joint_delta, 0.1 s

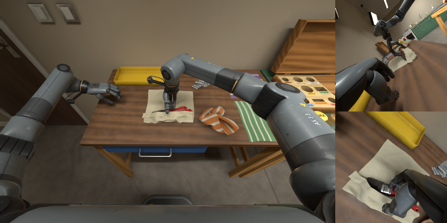R joints 70 33 -66 71 -107 83 -127, 545 1 903, -53 3 -85, 85 -5 -53, 46, tips 17 15 124, 26 77 125, 6 78 125, -15 76 122. L joints 34 51 -18 67 117 -81 -80, 602 287 904, 7 -42 -90, -16 89 -43, 35, tips 17 -21 123, 26 -72 125, 6 -73 125, -15 -73 121. Torso joints 668. Base. Head 0 52. Camera 125 0 1416, 62 0 -79, 0 -100 0

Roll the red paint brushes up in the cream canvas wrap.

R500500500500500500500504t500499500i500502500m500501500r499504499 L500500500500500500500501t500500500i500500500m500500500r500500500 B500500500 E501500
